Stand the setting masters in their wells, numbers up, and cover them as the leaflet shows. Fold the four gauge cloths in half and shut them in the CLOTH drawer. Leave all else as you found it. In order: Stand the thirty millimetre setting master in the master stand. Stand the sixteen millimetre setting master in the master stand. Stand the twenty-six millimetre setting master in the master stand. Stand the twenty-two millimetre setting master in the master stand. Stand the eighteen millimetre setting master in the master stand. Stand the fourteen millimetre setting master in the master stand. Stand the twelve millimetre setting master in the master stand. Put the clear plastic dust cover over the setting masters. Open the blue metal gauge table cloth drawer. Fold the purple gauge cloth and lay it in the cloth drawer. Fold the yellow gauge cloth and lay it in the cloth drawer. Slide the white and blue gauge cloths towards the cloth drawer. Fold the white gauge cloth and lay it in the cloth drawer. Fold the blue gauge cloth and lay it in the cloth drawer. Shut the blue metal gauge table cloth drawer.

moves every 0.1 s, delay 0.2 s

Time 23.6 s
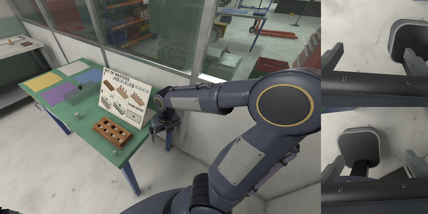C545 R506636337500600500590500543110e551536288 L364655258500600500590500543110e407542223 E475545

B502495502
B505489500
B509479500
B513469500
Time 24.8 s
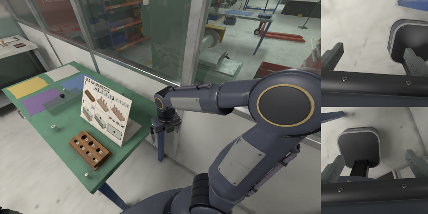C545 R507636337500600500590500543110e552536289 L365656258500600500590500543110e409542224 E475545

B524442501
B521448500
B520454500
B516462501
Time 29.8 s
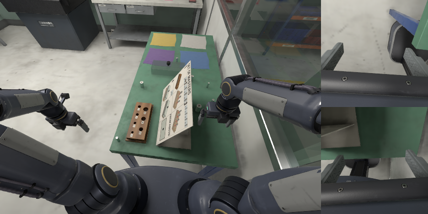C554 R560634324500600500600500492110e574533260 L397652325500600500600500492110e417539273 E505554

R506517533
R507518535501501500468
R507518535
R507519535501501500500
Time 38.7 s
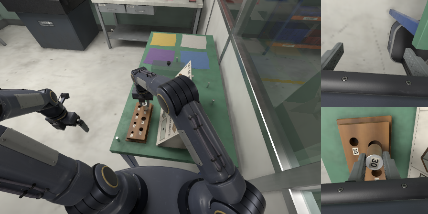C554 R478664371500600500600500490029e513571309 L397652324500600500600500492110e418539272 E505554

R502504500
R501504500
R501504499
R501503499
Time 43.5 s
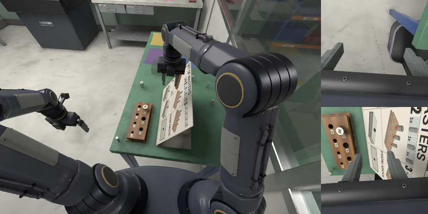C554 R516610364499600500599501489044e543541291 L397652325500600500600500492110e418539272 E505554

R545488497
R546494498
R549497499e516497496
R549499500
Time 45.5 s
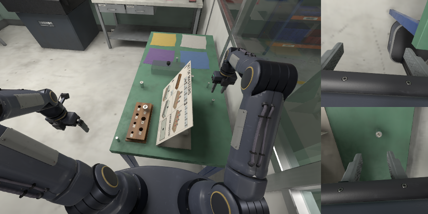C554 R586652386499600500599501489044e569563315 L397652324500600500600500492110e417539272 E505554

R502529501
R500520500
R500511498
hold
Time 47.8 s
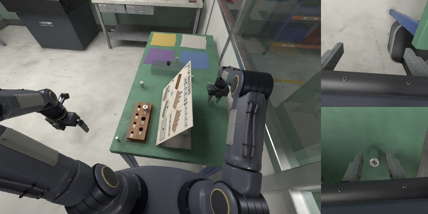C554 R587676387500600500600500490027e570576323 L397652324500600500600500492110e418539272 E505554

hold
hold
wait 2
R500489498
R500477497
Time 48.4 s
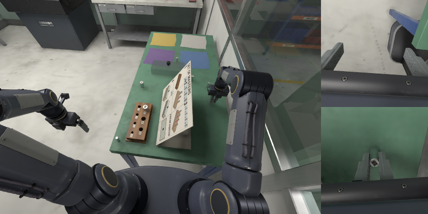C554 R587676388500600500600500490015e570576323 L397652324500600500600500492110e417539272 E505554

R499466495501501500500
R498461491e494477487
R496462484
R493470476
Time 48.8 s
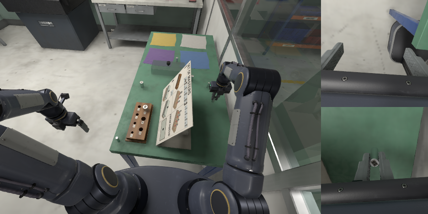C554 R586661385500600501599500489015e569567318 L397652324500600500600500492110e417539272 E505554

R492479467
R490485461
R489488458
R488488456
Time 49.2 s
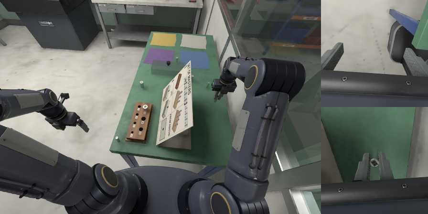C554 R583653373500600501599500489015e567553307 L397652324500600500600500492110e418539272 E505554

R488488456
R488488456
R489489457
R489489457
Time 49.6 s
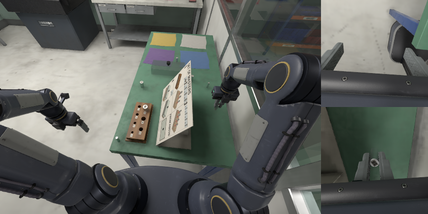C554 R578648354500600501599500489015e567542292 L397652325500600500600500492110e418539272 E505554

R488488457
R488488457
R488488456
R489489457
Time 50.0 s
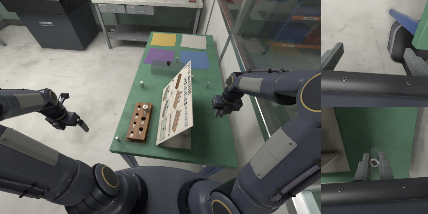C554 R572643334500600501599500489015e570535275 L397652325500600500600500492110e418539272 E505554

R489489459
R491490465
R493492472
R495495480
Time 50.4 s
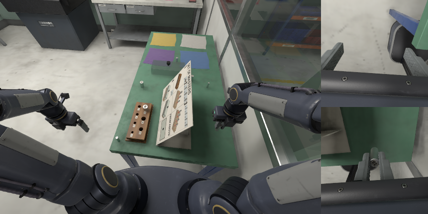C554 R568639319500600501599500489015e577533257 L397652325500600500600500492110e417539273 E505554

R497497489
hold
hold
hold
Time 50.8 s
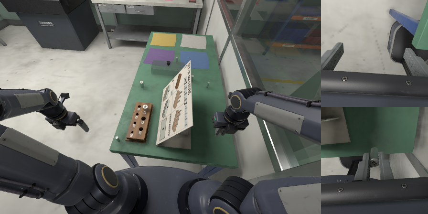C554 R566638314500600500599500489015e580534251 L397652325500600500600500492110e417539273 E505554

B499500499
B493503494
B483509485
B471517475
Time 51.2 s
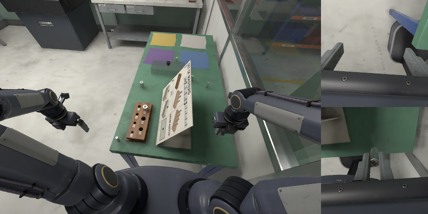C555 R566638314500600500599500489015e580534252 L397652324500600500600500492110e417539272 E505554

R498498496 B460523467
B453526460
B449529455
B446531453
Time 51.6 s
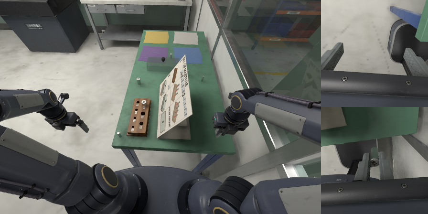C554 R566638314500600501599500489015e581534251 L397652324500600500600500492110e418539272 E505554

B448530455
B453527459
B460522465
B470516474
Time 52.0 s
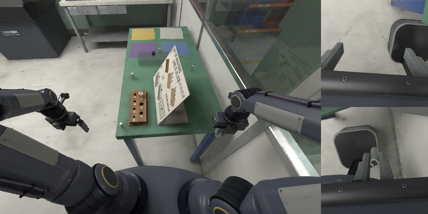C554 R566638314500600501599500489015e580534252 L397652325500600500600500492110e418539273 E505554

B483509485
B494504494
B498505495
B498510490
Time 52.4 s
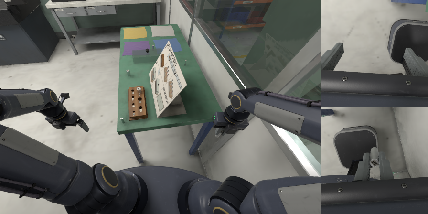C554 R566638314500600501599500489015e580534252 L397652325500600500600500492110e418539273 E505554

B496516484
B494522478
B492528472
B491534466
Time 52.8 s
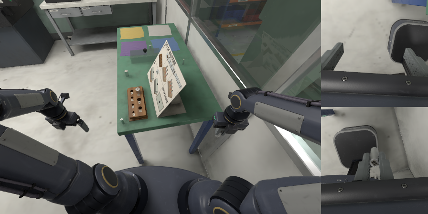C554 R566638314500600500599500489015e581534253 L397652325500600500600500492110e418539272 E505554

B490539460
B489544455
B489548451
B488553446
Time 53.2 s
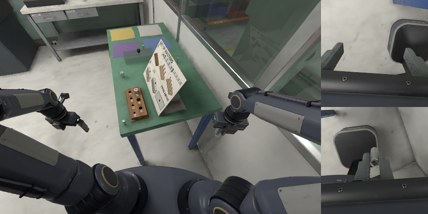C554 R566638314500600500599500489015e580534252 L397652325500600500600500492110e417539273 E505554

B486558441
B485560439
B485563436
B485568432
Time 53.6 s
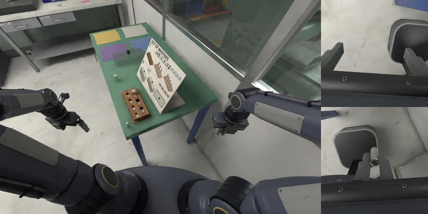C554 R566638314500600500599500489015e580534252 L397652325500600500600500492110e418539273 E505554

B485570429
B484570429
B484570429
B484572427
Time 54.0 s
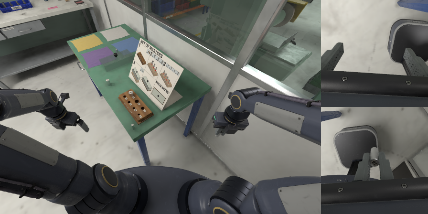C554 R566638314500600500599500489015e584534254 L397652325500600500600500492110e421539271 E505554

B484573425
B484570429
B484570430
B484571429
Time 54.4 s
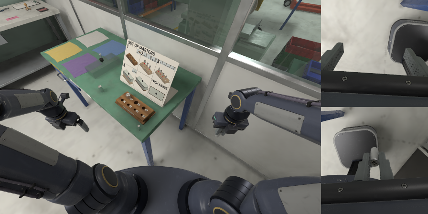C554 R566638314500600501599500489015e584534255 L397652325500600500600500492110e421539271 E505554

B485568431
B485565433
B486562437
B486559441
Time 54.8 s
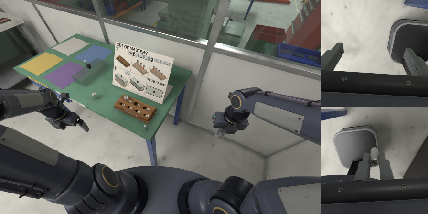C554 R566638314500600501599500489015e581534252 L397652325500600500600500492110e418539273 E505554

B487554445
B488549449
B489545454
B490541459
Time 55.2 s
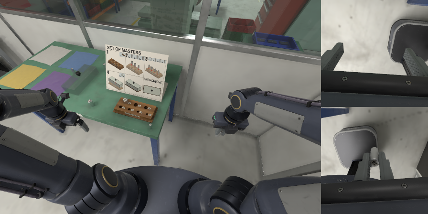C554 R566638314500600500599500489015e583534253 L397652325500600500600500492110e420539272 E505554

B491536464
B492530469
B493523476
B495518482
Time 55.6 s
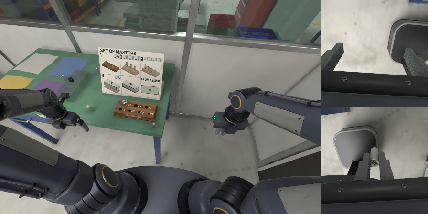C554 R566638314500600500599500489015e582534253 L397652325500600500600500492110e419539272 E505554

B497511489
B499505494
B501504498
B503509500
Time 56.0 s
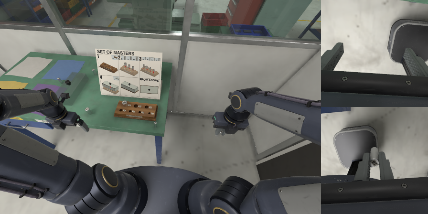C554 R566638314500600500599500489015e581534252 L397652325500600500600500492110e418539273 E505554

B506516500
B509525500
B512533500
B515540500
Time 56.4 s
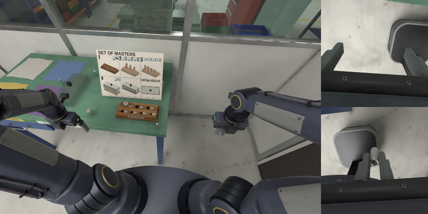C554 R566638314500600500599500489015e581534251 L396652325500600500600500492110e418539272 E505554

B517545500
B519551500
B520557500
B522560499
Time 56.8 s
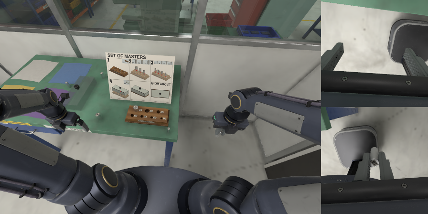C554 R566638314500600500599500489015e583534250 L397652325500600500600500492110e420539271 E505554

B523564499
B524565500
B524566500
B524565500
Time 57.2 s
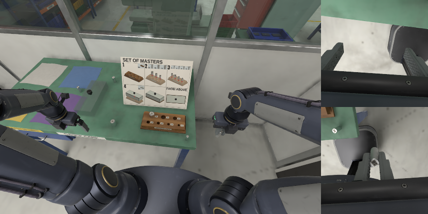C554 R566638314500600500599500489015e580534252 L397652325500600500600500492110e417539273 E505554

B524565499
B523563499
B522560500
B521557500
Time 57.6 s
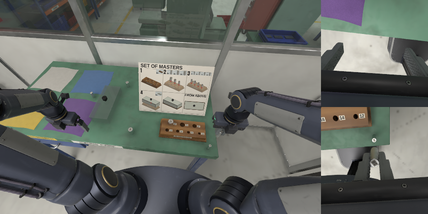C554 R566638314500600500599500489015e584534250 L397652325500600500600500492110e421539271 E505554

B518551499
B516545499
B514538500
B512533500
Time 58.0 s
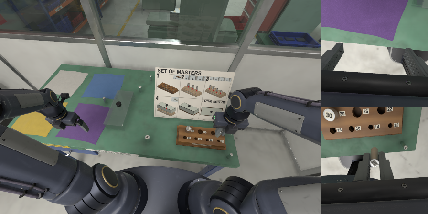C554 R567638314500600500599500489015e581534251 L397652325500600500600500492110e418539272 E505554

B509525500
B506516500
B503508500
hold
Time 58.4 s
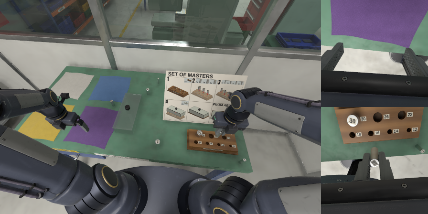C554 R567638314500600500599500489015e581534251 L397652325500600500600500492110e419539272 E505554

hold
hold
hold
R508500498 L511500498500502500460
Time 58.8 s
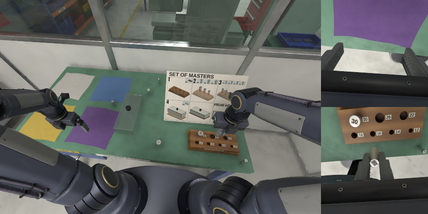C554 R566638314500600500599500489015e580534251 L397652325500600500600500492110e417539273 E505554

R518501496 L523499497500505500460
R527503495 L535499496500507500460
R532504494 L542499495500508500500
R534503494 L545500495500509500500
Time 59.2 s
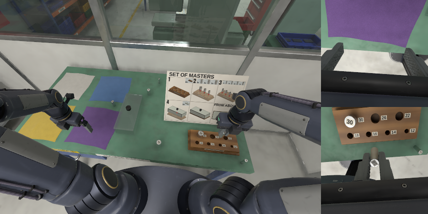C554 R575639313500600500599500489015e581534250 L408652324500600500599500484104e419538271 E505554

R536503494 L547500495500510500460
R535504494 L545500495500509500471
R535504494 L546500495500509499500
R534503495 L546500495500509499500
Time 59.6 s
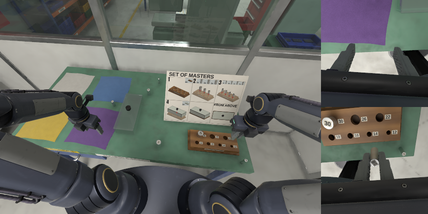C554 R590641311500600500599500489015e582535248 L428652322499600500596501471054e421537269 E505554

R534503495500499500500 L546500495500509499500
R535504494 L545500496500510500500
R535504494 L545500496500510500500
R534503495500500499500 L546500495500509499500
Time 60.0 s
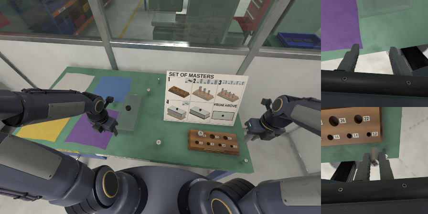C554 R603642309499600500600501490015e581534252 L445653321499600500591500459054e423537273 E505554

R534503495 L546500495500509499500
R534504494 L545500495500509499500
R534504494 L545500496500509499500
R534503494 L544502496500509499500
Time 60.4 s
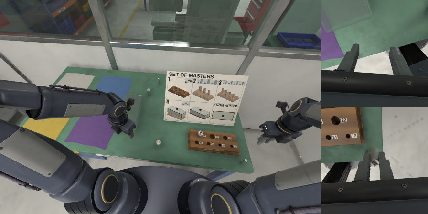C554 R618644307500600500600500490015e581535260 L465653319499600500584500446054e426538282 E505554

R534503494 L543504495500509500500
R534503494 L541510495500508500500
R533503495 L538516496500507499500e526512535
R530503495 L533520496500506499500e527513533
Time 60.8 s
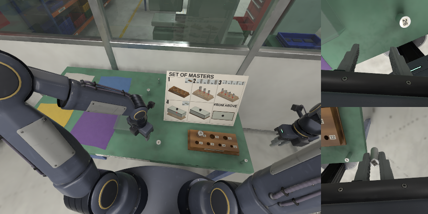C554 R635646304500600500600500490015e584538269 L486656318499600500576500435054e435540295 E505554

R527503495500499500500 L528520496501505499500e528513528
R521502496 L521517496501504499500e524511520
R514501497 L515513498500503499500e519508514
R506499498 L507506499e510505507
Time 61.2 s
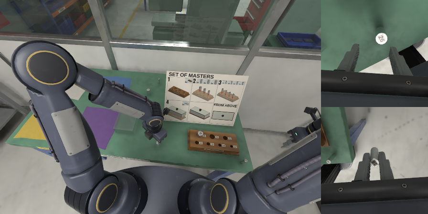C554 R645648303499600500600501491015e589542276 L497664316500600500571500430054e446546307 E505554

hold
hold
hold
hold
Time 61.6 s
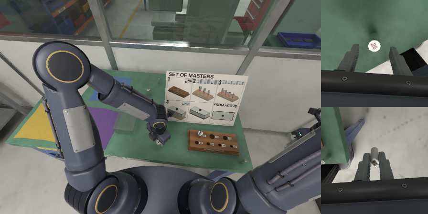C554 R647648303500600500600500491015e589542276 L499665316500600500571500429054e449547309 E505554

R500499499
hold
L498499499
hold
hold
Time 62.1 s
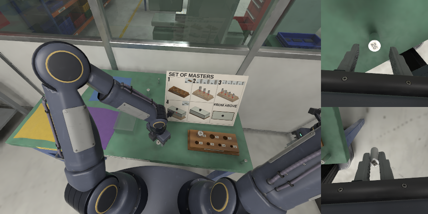C554 R647648303500600500600500491015e590543276 L499665316500600500571500429054e448547309 E505554

hold
L499503499
L499507498
L499511498
L500514499
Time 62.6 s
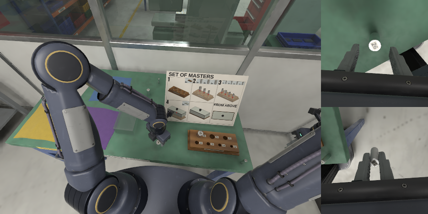C554 R647648303500600500600500491015e590543277 L499666316500600500571500429054e449547310 E505554

L500515499
L499515499
L499511498
L499507498
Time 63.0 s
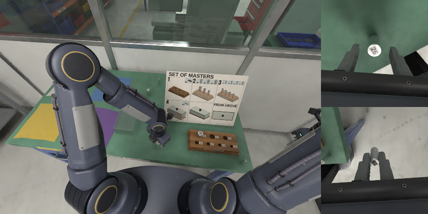C554 R647648303500600500600500491015e590543276 L499672316500600500571500429054e454550313 E505554

L499503499
hold
hold
L499499499500500500460
